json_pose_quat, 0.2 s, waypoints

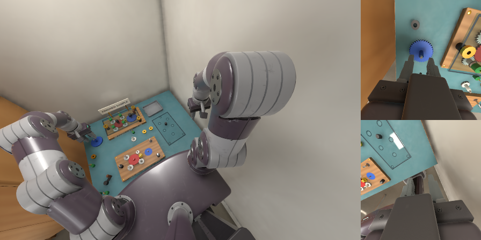R 248 -296 246, 0 -1 -100, -30 -95 1, 36. L 550 276 69, 1 0 -100, -1 -100 0, 34. Base. Camera -2 -37 766, 44 -28 -85, -54 -84 0
{"right": {"position": [0.248, -0.296, 0.246], "rotation": [0.004, 0.989, -0.150, 0.002], "gripper": 0.036}, "left": {"position": [0.550, 0.276, 0.069], "rotation": [0.002, 1.000, -0.003, 0.004], "gripper": 0.034}, "base": [0.000, 0.000, 0.000]}

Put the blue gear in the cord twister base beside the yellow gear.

{"right": {"position": [0.249, -0.296, 0.245], "rotation": [0.004, 0.989, -0.150, 0.000]}, "left": {"position": [0.550, 0.275, 0.040], "rotation": [0.002, 1.000, -0.003, 0.003]}}
